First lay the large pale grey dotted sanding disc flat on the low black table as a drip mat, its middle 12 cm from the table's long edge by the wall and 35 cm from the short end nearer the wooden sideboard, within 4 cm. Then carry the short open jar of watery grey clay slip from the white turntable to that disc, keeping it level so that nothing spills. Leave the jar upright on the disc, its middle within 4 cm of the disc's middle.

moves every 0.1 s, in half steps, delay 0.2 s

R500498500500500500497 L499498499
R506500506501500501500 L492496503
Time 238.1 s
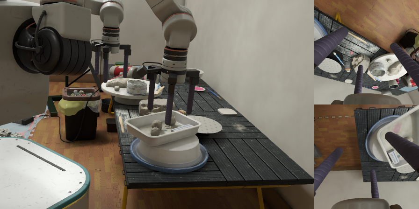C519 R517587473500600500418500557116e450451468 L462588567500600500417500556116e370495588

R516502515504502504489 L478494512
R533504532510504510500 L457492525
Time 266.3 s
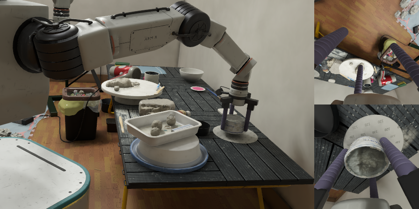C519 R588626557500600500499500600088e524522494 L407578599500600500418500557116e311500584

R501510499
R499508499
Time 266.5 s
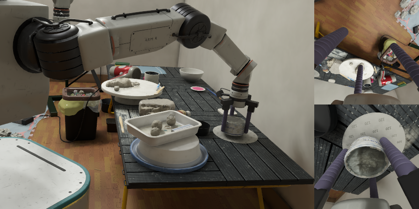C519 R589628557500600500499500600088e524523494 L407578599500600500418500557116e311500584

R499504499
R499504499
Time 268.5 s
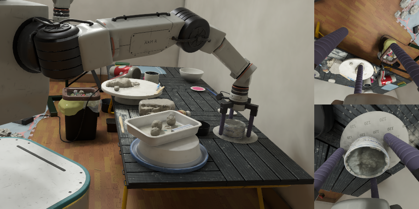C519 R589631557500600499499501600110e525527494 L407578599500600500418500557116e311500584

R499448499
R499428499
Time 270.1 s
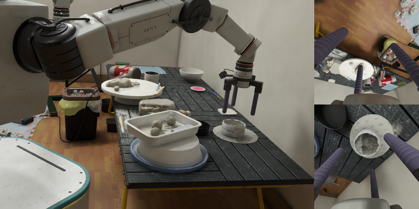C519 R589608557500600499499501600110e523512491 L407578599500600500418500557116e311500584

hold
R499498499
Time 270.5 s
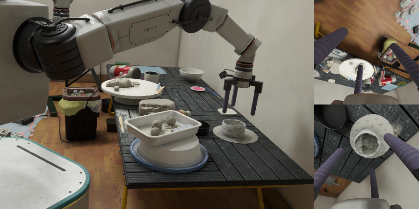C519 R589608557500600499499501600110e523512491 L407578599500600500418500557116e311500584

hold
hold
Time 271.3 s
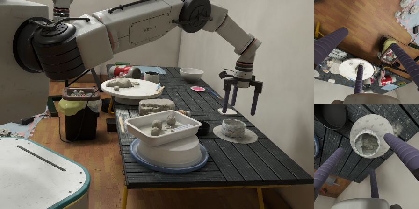C519 R589608557500600499499501600110e523512491 L407578599500600500418500557116e311500584

hold
hold
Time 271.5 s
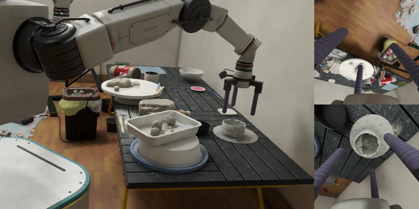C519 R589608557500600499499501600110e523512491 L407578599500600500418500557116e311500584

hold
hold
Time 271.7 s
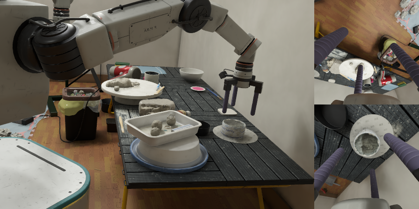C519 R589608557500600499499501600110e523512491 L407578599500600500418500557116e311500584

hold
hold
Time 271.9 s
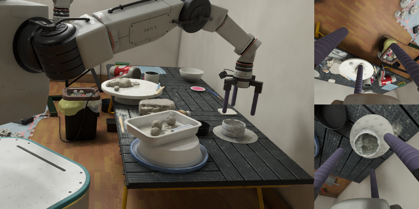C519 R589608557500600499499501600110e523512491 L407578599500600500418500557116e311500584

hold
hold
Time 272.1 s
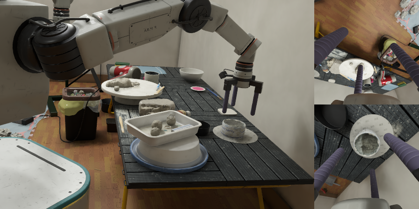C519 R589608557500600499499501600110e523512491 L407578599500600500418500557116e311500584

hold
hold
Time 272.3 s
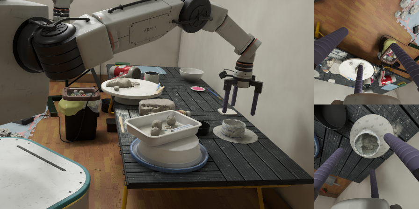C519 R589608557500600499499501600110e523512491 L407578599500600500418500557116e311500584

hold
hold
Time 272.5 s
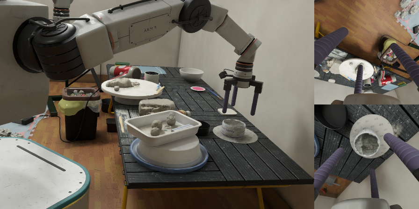C519 R589608557500600499499501600110e523512491 L407578599500600500418500557116e311500584

hold
hold
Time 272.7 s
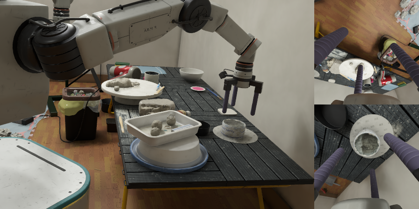C519 R589608557500600499499501600110e523512491 L407578599500600500418500557116e311500584

hold
hold
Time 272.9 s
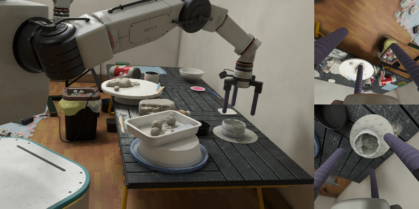C519 R589608557500600499499501600110e523512491 L407578599500600500418500557116e311500584

hold
hold
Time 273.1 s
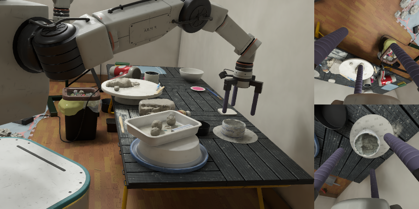C519 R589608557500600499499501600110e523512491 L407578599500600500418500557116e311500584

hold
hold
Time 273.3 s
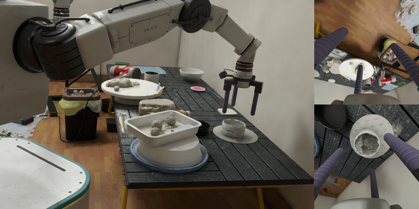C519 R589608557500600499499501600110e523512491 L407578599500600500418500557116e311500584

hold
hold
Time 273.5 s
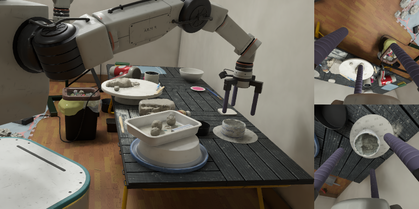C519 R589608557500600499499501600110e523512491 L407578599500600500418500557116e311500584

hold
hold
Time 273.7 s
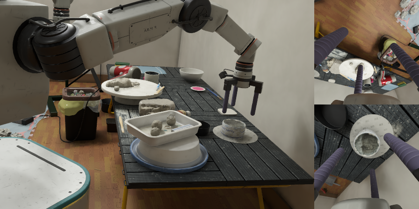C519 R589608557500600499499501600110e523512491 L407578599500600500418500557116e311500584

hold
hold
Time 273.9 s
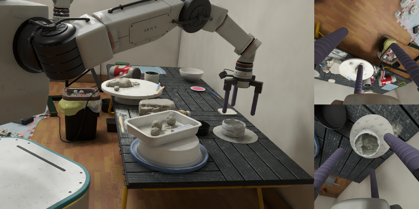C519 R589608557500600499499501600110e523512491 L407578599500600500418500557116e311500584

hold
hold
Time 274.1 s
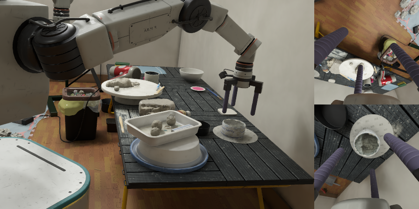C519 R589608557500600499499501600110e523512491 L407578599500600500418500557116e311500584

hold
hold
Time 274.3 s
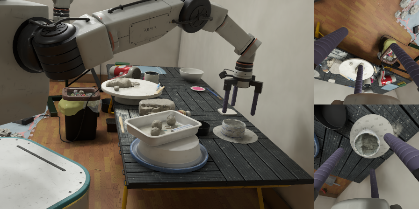C519 R589608557500600499499501600110e523512491 L407578599500600500418500557116e311500584

hold
hold
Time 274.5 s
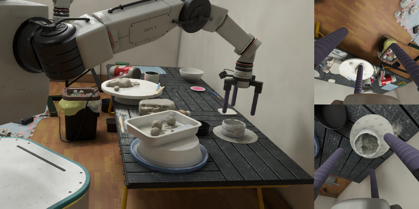C519 R589608557500600499499501600110e523512491 L407578599500600500418500557116e311500584

hold
hold
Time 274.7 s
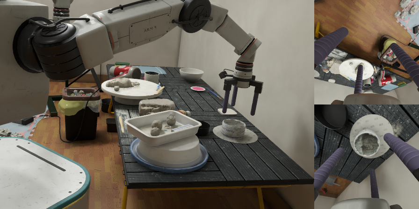C519 R589608557500600499499501600110e523512491 L407578599500600500418500557116e311500584

hold
hold
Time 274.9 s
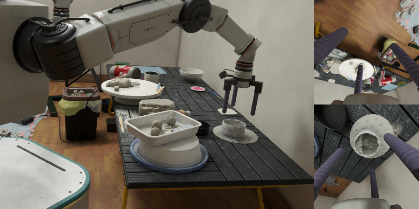C519 R589608557500600499499501600110e523512491 L407578599500600500418500557116e311500584

hold
hold
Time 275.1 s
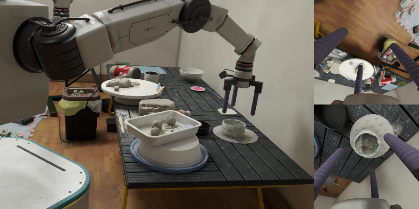C519 R589608557500600499499501600110e523512491 L407578599500600500418500557116e311500584

done
